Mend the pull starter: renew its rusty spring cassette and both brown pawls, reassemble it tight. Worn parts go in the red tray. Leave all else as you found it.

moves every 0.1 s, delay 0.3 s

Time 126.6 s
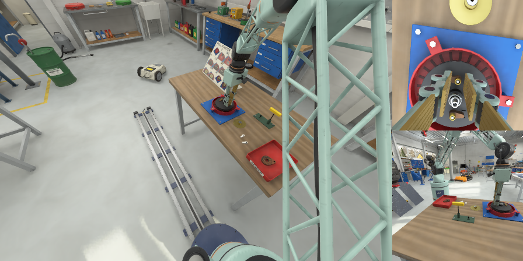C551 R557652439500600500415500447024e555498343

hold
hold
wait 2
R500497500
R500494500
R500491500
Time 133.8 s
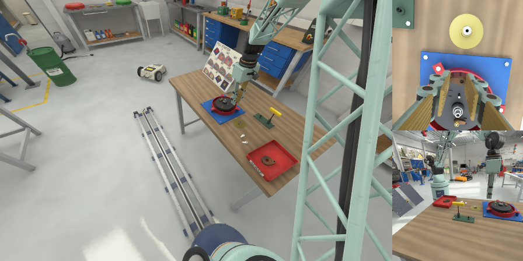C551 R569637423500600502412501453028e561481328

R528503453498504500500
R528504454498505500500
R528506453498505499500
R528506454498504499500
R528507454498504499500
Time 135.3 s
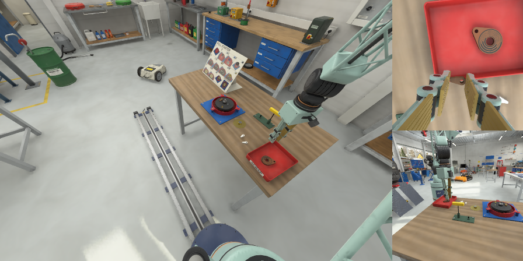C551 R611647354498600501403499476028e587462298

R515510475498503498500
R507506487
hold
R500500500
hold
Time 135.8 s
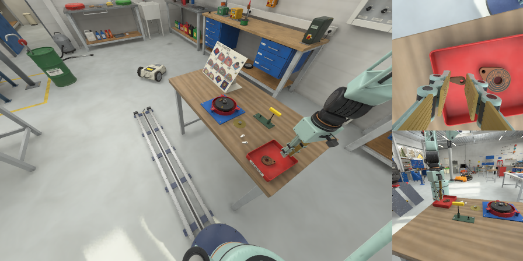C551 R623653337499600501402499482028e597462292

hold
hold
R499507500
R497514499
R498519500501500500500
R499518499
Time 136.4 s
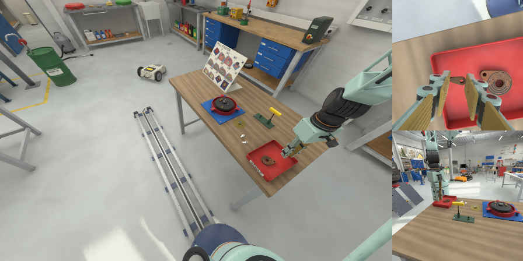C551 R623653336500600499402500482028e597462292

R500515500
R500512500
R500508500
R500506500
R500503500
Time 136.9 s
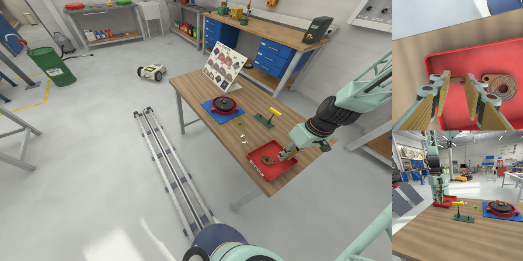C551 R622661336500600500402500482028e601467298

hold
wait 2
R500500500500500500510
R500500500500500500507
hold
hold
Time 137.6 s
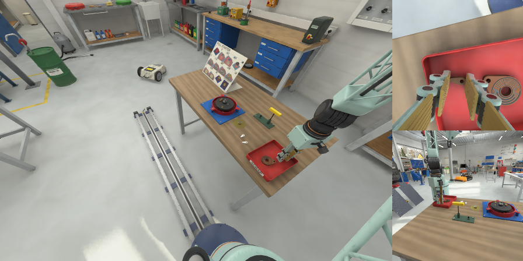C551 R622664336500600500402500482028e602469300

hold
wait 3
R500495500
R500489500
R500481500
R498478501500500500510
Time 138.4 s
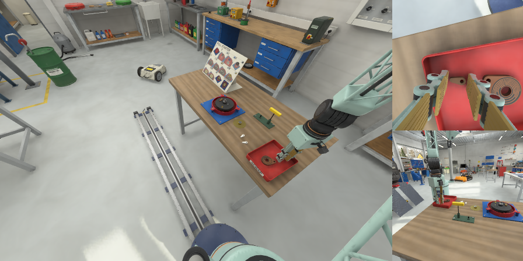C551 R622664336500600500402500482036e602469300

R488476508499501500500
R475477515499503500500
R463483523499504500500
R457490525500504501500
R454497527500503501500
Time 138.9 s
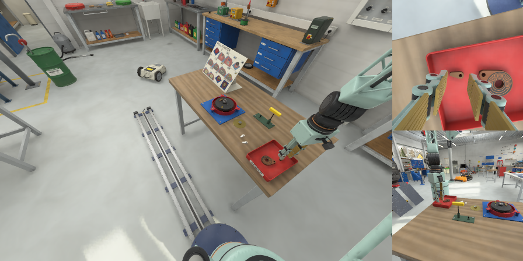C551 R620655337500600500402500483045e596463294

R454500527500504501500
R454503528501504502500
R454507528501504502500
R455513526501504502500
R458518525501504502500
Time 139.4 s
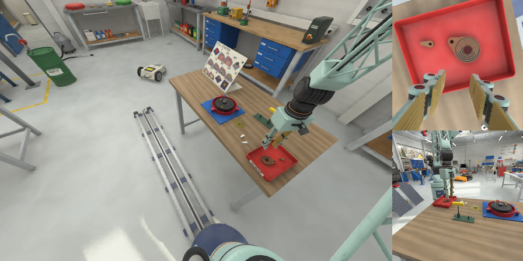C551 R599649350502600499401501490046e580460298

R470522518501503502500
R482522510501502502500
R493514504
hold
R500500500
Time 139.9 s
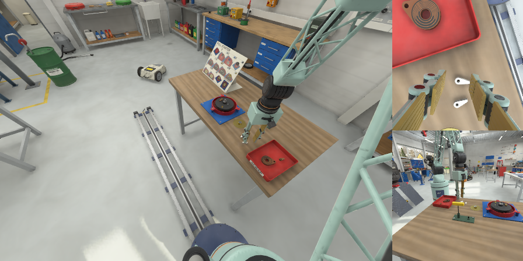C551 R578656362502600499400502497046e568467310

hold
hold
hold
R501505502
R501509504
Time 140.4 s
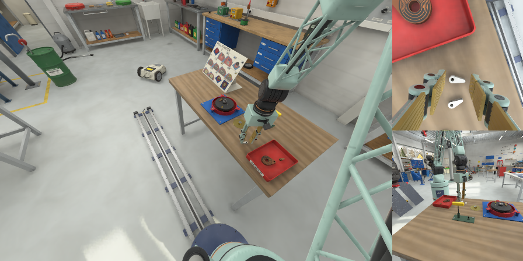C551 R575660363500600500400500498046e567469313

R500511504
R499509501
R500507500
R500505500
R500503500
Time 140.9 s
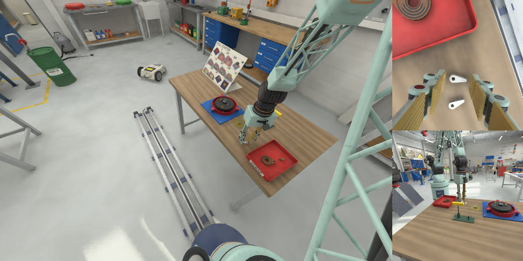C551 R576663364500600500400500498046e568471315

R500502500
hold
hold
R500500500500500500460
R500500500500500500460
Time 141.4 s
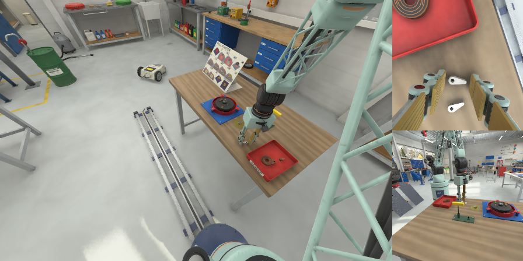C551 R576665364500600500400500498046e568473317

R500500500500500500460
R500500500500500500461
hold
hold
hold
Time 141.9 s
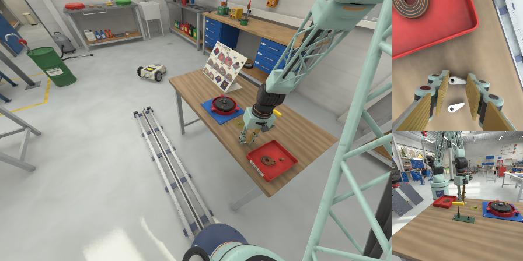C551 R576665364500600500400500498032e568473317

hold
R500498500
R500495501500502500500
R498485507500513500500
R497475514500526500500
R495472523500534500500
R494477532500537500500
R492482537500538501500
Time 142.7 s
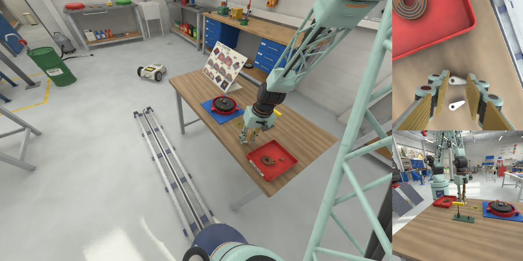C551 R575663365500600500400500505032e568471315

R492485539500538501500
R492487540501538500500
R492489541501538500500
R491491541501537500500
R491492541501537500500
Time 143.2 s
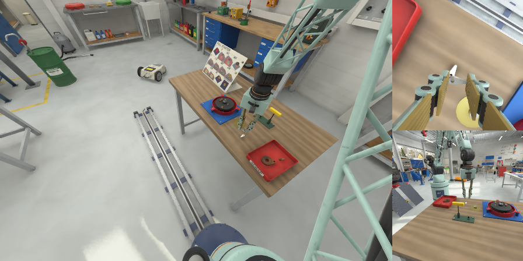C551 R572651381500600499424500565032e564470314

R491493541502538500500
R492494541502538500500
R492495542502538500500
R491496542502538500500
R491496542502538500500
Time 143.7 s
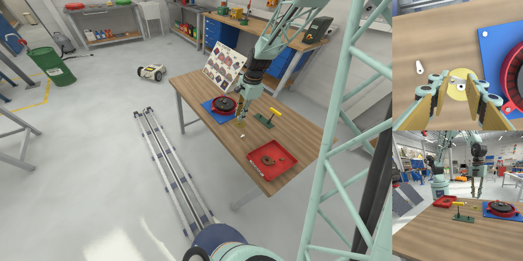C551 R567645402500600499484501599032e561476322

R492496542502538500500
R492498542502538500500
R492500540502537500500
R493502533502530500500
R495503524502521500500
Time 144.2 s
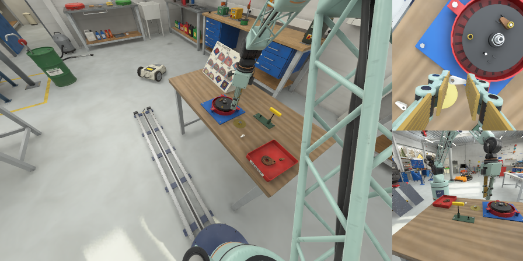C551 R563643424500600499551501586032e558485332

R497503512502511500500
R499501504502504500500
hold
hold
hold
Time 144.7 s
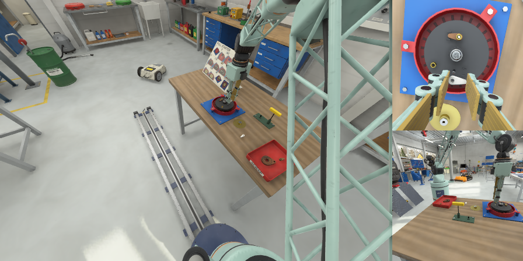C551 R559643439500600499585500553032e556495340

hold
R499504502
R498509504
R498512504
R499512502
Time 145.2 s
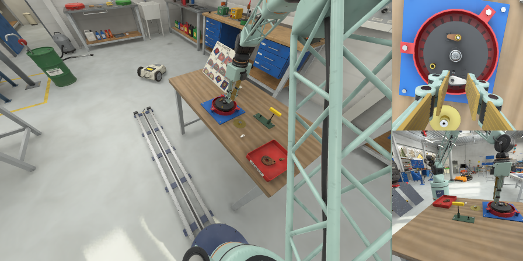C551 R559643439500600501585500553032e556494340

R499511501
R500511500
R500510499
R500510499
R500508500
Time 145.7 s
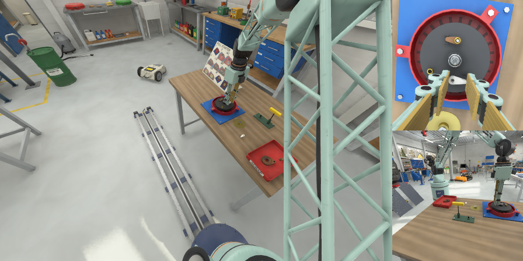C551 R558649440500600500585500553032e556498342

R500506500
hold
hold
hold
R500500500499500500510
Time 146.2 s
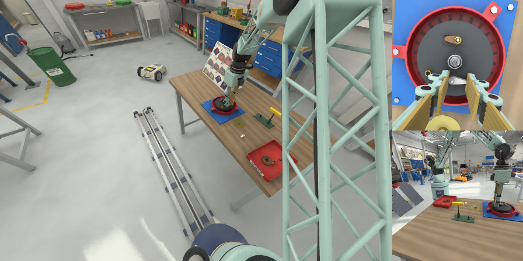C551 R558653440500600500585500553032e556500344

hold
hold
hold
hold
hold
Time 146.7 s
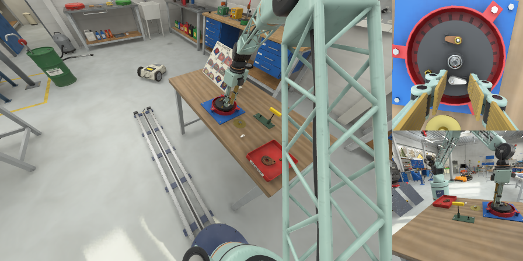C551 R558653440500600500585500553042e556500344

R500497500
R500493500
R500487500
R499483500500500500482
R493480497
R485479493
R475487488
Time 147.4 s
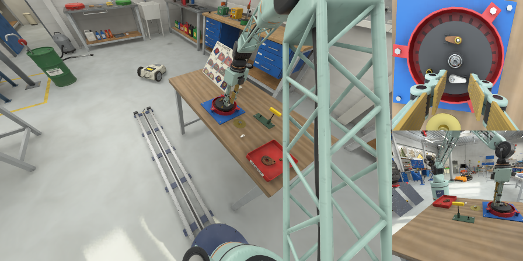C551 R558650440500600500585500553042e556499343

R470498487
R476509490500500500500
R488513494
R496510498
hold
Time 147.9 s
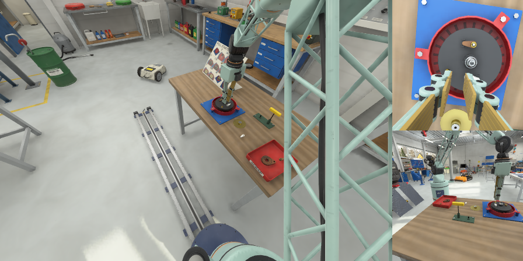C551 R549643436500600501585499553024e550492338

hold
hold
R500507500
R500514500
R500515501
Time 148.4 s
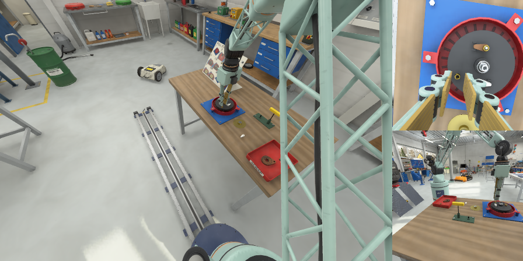C551 R546647434500600500585499553024e548493338

R500510501
R500506500
R500506500
R500504500
R500503500
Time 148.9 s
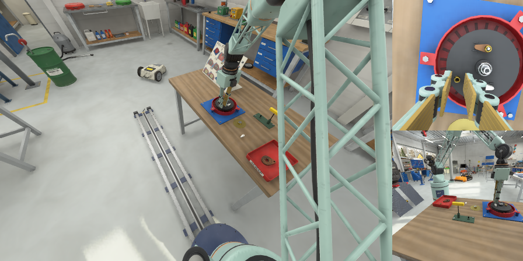C551 R546652434500600500585500553024e549495341

hold
hold
R500499500500500500476
R500500500
hold
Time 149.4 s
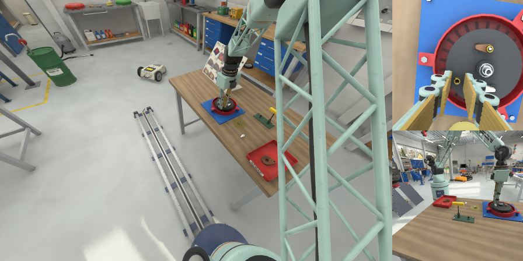C551 R546654434500600500585500553024e548496341

hold
hold
hold
hold
hold
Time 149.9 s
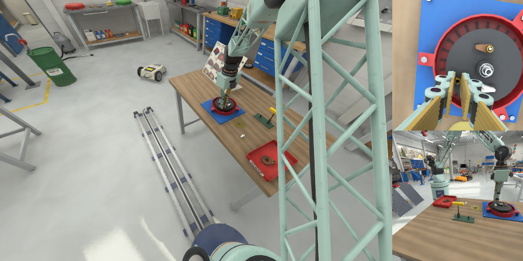C551 R546654434500600500585500553011e548496341

R500496500
R500491500
R500486500
R502483500
R512478503
R524476506
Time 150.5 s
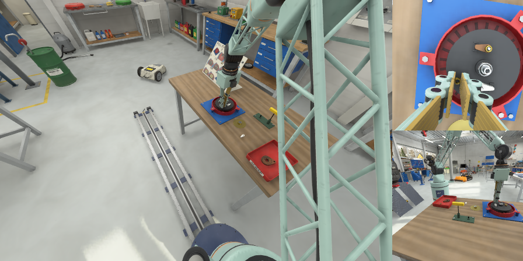C551 R546651434500600500585500553010e549495341

R528487507
R524501507
R514506504
hold
hold
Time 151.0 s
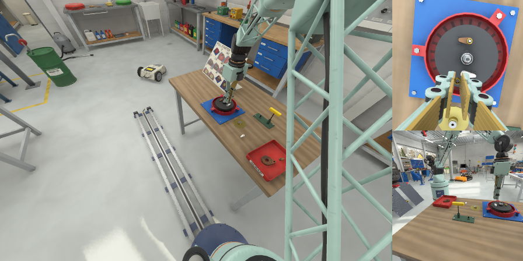C551 R556643437499600500585501553010e554493339

hold
R499505502
R498510504
R498513504
R498512503
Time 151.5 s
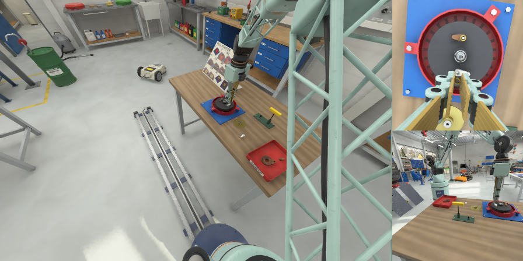C551 R557644437500600500585500553010e555493339

R499509501
R500508500
R500506499
R500505500
R500504501
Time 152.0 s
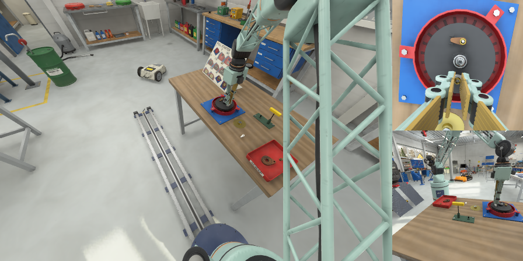C551 R556649439500600500585500553010e554497342

R500503500
R500502500
hold
hold
R500501500500500500510
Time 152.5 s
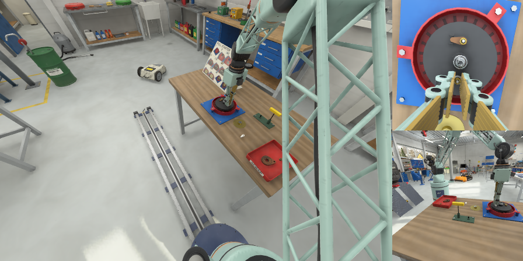C551 R556652439500600500585500553010e554498343

hold
hold
R500500500
hold
hold
R500498500
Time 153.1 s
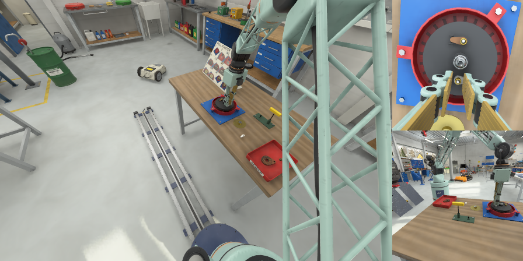C551 R556652439500600500585500553021e554498343

R500495500
R500490500
R499486501500500500503
R495477508
R490472517
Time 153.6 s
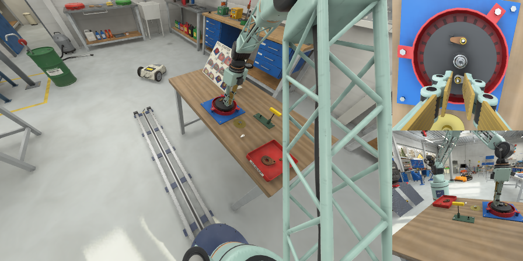C551 R556650439500600500585500553021e554498342

R483482529499501500500
R478499537
R481515532
R488519519
R495514507
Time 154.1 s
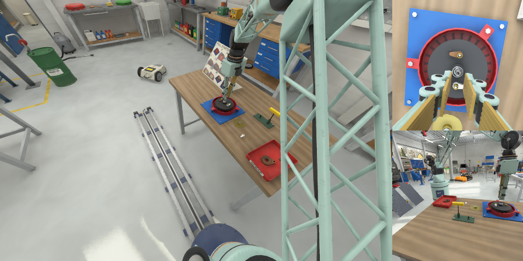C551 R551640448500600500586500552024e552498343

hold
R500501500
hold
hold
R500504499
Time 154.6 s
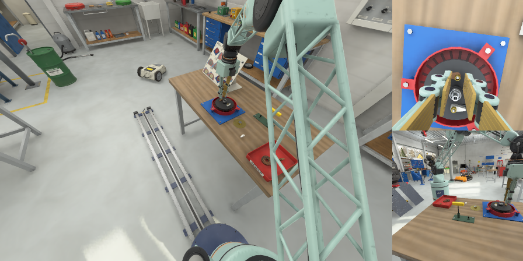C551 R547646454500600499586500552024e549508350

R500508499
R500511499
R500510500
R500507500
R500505500
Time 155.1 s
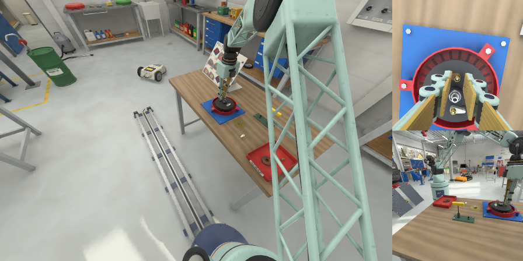C551 R547648454500600500586500552024e549508350

R500503500
R500503500
hold
hold
R500499500500500500476
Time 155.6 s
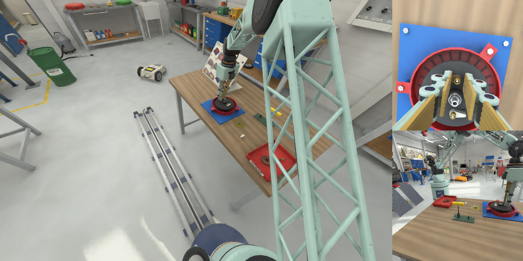C551 R547651454500600500586500552024e549510351

hold
R500500500
hold
hold
hold
hold
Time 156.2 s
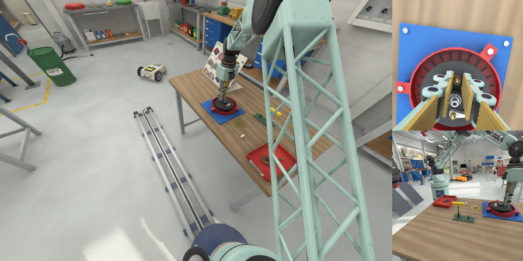C551 R547651454500600500586500552011e549510351

hold
R500498500
R500495500
R500491500
R502488501
R514485506
R525486511
